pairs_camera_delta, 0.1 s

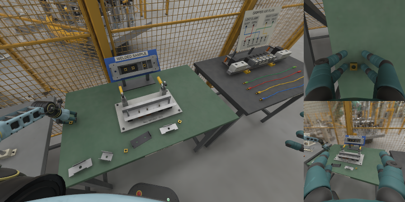R 368 56 283, -61 -46 64, 78 -46 42, 112, tips 19 -66 131, 19 66 131, -19 66 131, -19 -66 131. L -520 117 763, -6 38 92, 98 -16 13, 31, tips 19 24 131, 19 -23 131, -19 -24 131, -19 24 131. Base. Camera 1506, 0 -63 -77

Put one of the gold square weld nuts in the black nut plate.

R: position x=+0 y=+0 z=+0 | L: position x=+0 y=+1 z=+1 grip=-5 thumb thumb_x=+0 thumb_y=-5 thumb_z=+0 index index_x=+0 index_y=+5 index_z=+0 middle middle_x=+0 middle_y=+5 middle_z=+0 ring ring_x=+0 ring_y=-5 ring_z=+0 | base forward=+0 left=+0 turn_left=+0.0
